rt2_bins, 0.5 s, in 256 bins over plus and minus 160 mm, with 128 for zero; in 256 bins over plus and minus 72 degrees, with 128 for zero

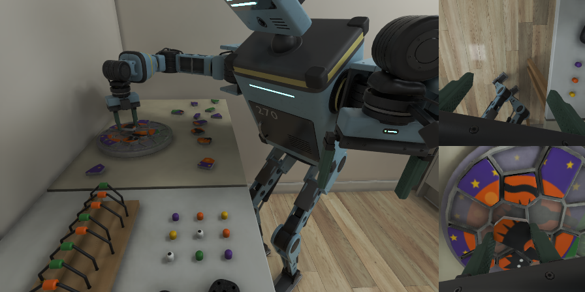R 479 -440 61, 0 0 -100, -99 12 1, 51. L 392 363 201, 0 0 -100, 61 -79 0, 110. Base. Camera 773 445 439, -58 -66 -48, -76 65 1

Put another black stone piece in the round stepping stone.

0 129 118 125 128 128 119 158 128 128 128 128 128 128 0 128 128 128
